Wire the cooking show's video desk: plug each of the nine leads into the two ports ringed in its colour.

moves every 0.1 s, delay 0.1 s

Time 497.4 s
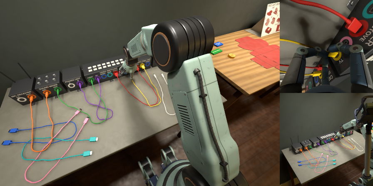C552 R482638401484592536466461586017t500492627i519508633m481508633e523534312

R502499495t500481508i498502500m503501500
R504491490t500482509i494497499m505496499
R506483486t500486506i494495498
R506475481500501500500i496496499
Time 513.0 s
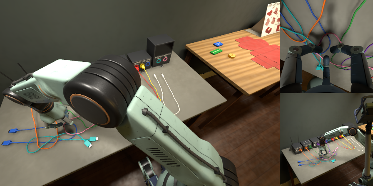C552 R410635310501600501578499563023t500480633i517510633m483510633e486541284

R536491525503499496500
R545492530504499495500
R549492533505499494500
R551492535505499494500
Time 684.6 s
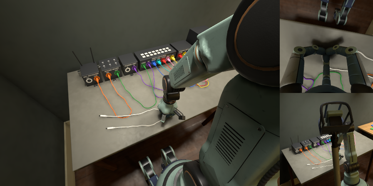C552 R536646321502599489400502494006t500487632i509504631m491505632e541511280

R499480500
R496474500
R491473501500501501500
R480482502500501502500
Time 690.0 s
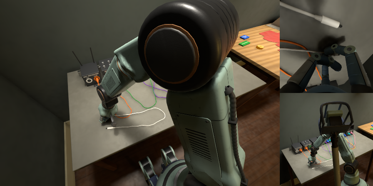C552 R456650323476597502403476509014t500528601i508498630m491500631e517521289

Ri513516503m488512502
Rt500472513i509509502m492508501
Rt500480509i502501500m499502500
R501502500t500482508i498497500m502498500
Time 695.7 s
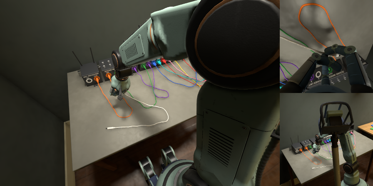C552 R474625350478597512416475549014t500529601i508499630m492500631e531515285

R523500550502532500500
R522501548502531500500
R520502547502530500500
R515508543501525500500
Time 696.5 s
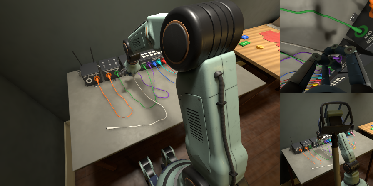C552 R488632389493597525473474593014t500529601i508499630m492500631e526527305

R494514513
R497506507501500500500
hold
hold
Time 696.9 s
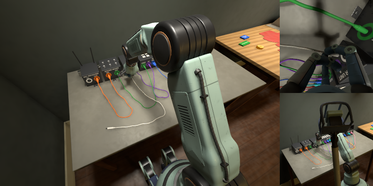C552 R486640395493596526474473593014t500529601i508499630m492500631e523534311

hold
R498498502499499499500
R496497504497498499500
R495497506497498499500
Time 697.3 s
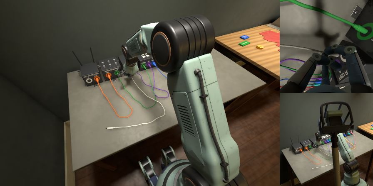C552 R486639395493597525473474593014t500528601i508499630m492500631e522534311

R495497506497498499500
R498500505
R501502506
R502503506
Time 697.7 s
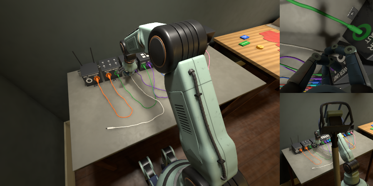C552 R484638397494598521470478593014t500529601i508499630m492500631e521537314

R501503505
R499501504
R496498504
hold
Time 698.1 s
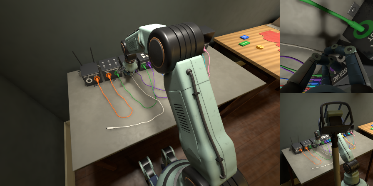C552 R484639399494598521470478593014t500528601i508498630m492500631e521539315

hold
hold
R499499502502500501500
R498499503504500502500
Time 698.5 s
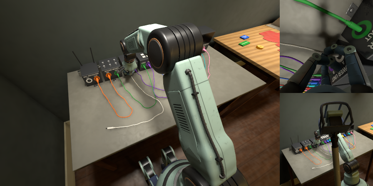C552 R484639400494598521470478593014t500529601i508497630m491499630e521539316

R498499503506500503500
R498500503506499503500
R498500503506500502500
R498499504506500502500
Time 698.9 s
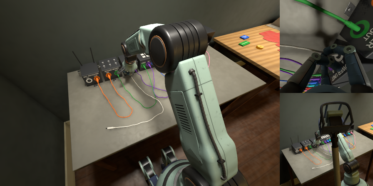C552 R483639400490596528471471591014t500529601i507496630m491498630e522537314

R498499505506500503500
R498500506505500503500
R497500507
R495499509
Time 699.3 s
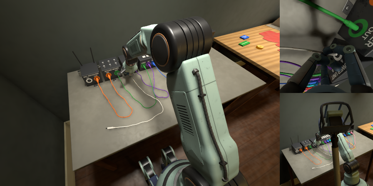C552 R483639401487593535472463589015t500528601i507495629m491497630e522535312

R495499511501500500500
R496500510t500500501i487506494m514504494
R498500505m514505494
R499500501
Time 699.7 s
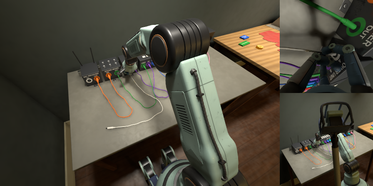C552 R482639403487593536472462588018t500529601i507492627m491493628e522536314

R501500497
R502500495
R501500497
hold
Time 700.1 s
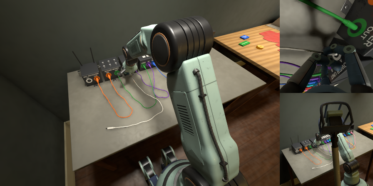C552 R483639401487592536472462588014t500529602i507497629m491498630e523534312

hold
R499500503
R497500506
R496500509
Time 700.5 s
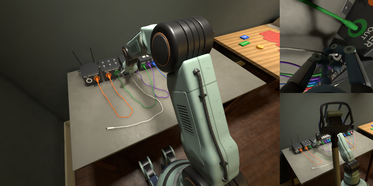C552 R483639402487592536472462588014t500529602i507497629m491498630e522534312

R495500512
R495500513
R495500512
R497500507
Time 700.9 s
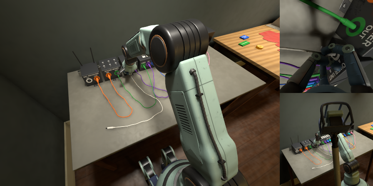C552 R482639404487593536472462588019t500529602i507490626m491492627e522536314

R499500501
R501500497
R502500494
R502500496
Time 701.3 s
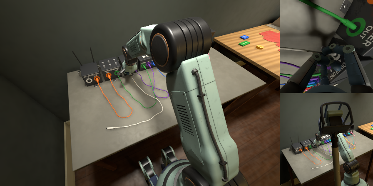C552 R482639402487592536472461588015t500529602i507495628m491497629e522535312

hold
hold
hold
R498500504
R496500508
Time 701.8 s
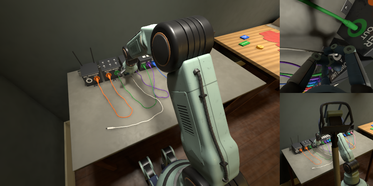C552 R483639401487592536472462588014t500529602i507497629m491499630e523534312

R495500511
R494501513
R494501515
R494500515
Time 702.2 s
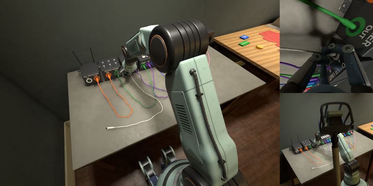C552 R482639404487593536472462588019t500529602i507490625m490493627e521536314

R496500508
R499500501t500499497
R502500495
R504500492t500500499
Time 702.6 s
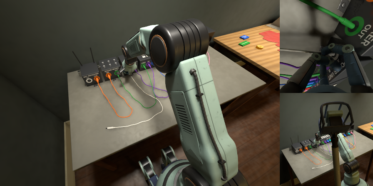C552 R482639404487592536472461588017t500528601i507492627m491494628e522536313

R503501494t500501502i486505493m514502492
Rt500501503i486501491m514498490
hold
hold
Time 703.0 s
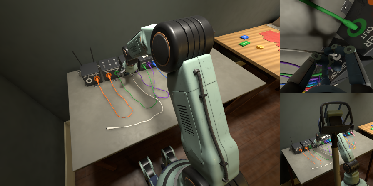C552 R483639401487592536472461588014t500528602i507498630m491500631e523534311

R500500500t500476522i509509503m493508502
R499500501t500454530i513513504m489511503
Ri515515504m488512503
Rt500470512i509513502m491511501
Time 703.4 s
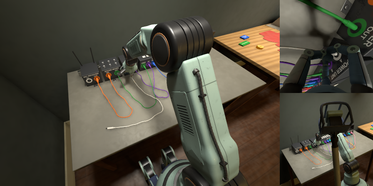C552 R482639402487592536472461588006t500502624i515506632m485506632e522535312

R502501497t500479508i501503500m499503500
R503499495t500482507i497498499m502499499
R504493491t500484507i496496499m503497500
R505485487t500488506
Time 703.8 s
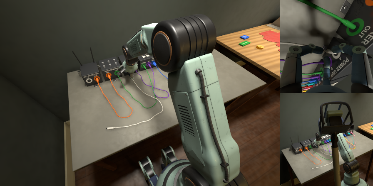C552 R483637400487592536472462588027t500479632i519511633m482511633e523533311

R507475482500499500500t500494503
R508471475500497500500t500505499
R508477466499494500500t500509497
R507485458498491499500t500509497
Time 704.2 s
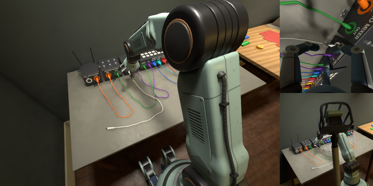C552 R486627391486592536470461587028t500473635i517510632m483510633e527525302

R507490449498488499500
R507492442498485499500
R505493440498482498500t500501500
R502495440497480498500
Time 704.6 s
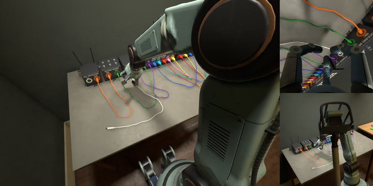C552 R489622368480593531452463580023t500480633i517510632m483510633e534515287

R498496441497477498500
R495497444497475498500
R492499445497472497500
R489500447497471496500
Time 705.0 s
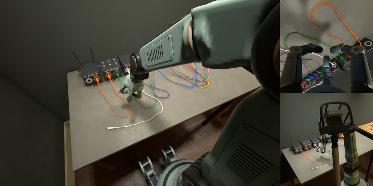C552 R488620342474594520426467559023t500480633i517510632m483510633e541509272

R487501454498473497500
R485502462498474497500
R481505474498475497500
R475508487499475497500
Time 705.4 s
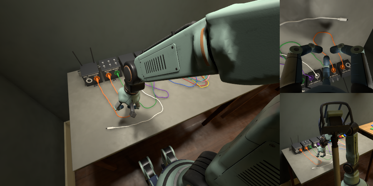C552 R482621324474596508407473526023t500480633i517510632m483510633e545508266

R470514493499476497500
R470520493499479498500
R477525484500486499500
R485526476500494500500
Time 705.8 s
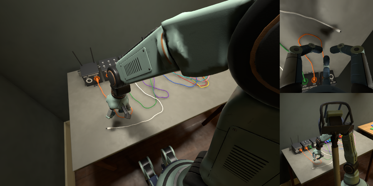C552 R470628319477597498403477494023t500480633i517510632m483510633e536510274

R492521477500498501500
R496513485
R499506493
hold
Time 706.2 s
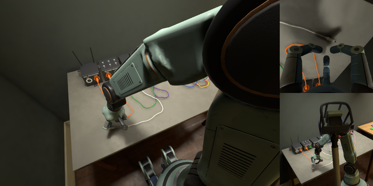C552 R467636311476597498403476491023t500480633i517510632m483510633e532512277

hold
hold
Rt500513506
Rt500518500
Rt500524490
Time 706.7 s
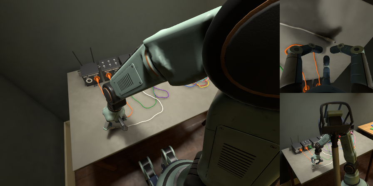C552 R467636310476597498403476491021t500482634i517510632m483510633e532512277

Rt500526481
Rt500524479
Rt500521479
Rt500515482
